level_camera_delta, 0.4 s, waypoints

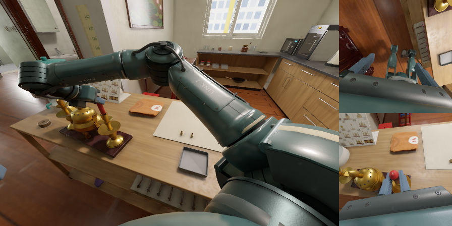R -298 241 413, 6 71 70, 100 0 -8, 19. L -299 163 44, 0 100 0, 80 0 60, 110. Base. Head -37 36. Camera 518, 0 59 81, 100 0 0

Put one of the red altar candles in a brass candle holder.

R501509499500500500495 B500500500 E501500
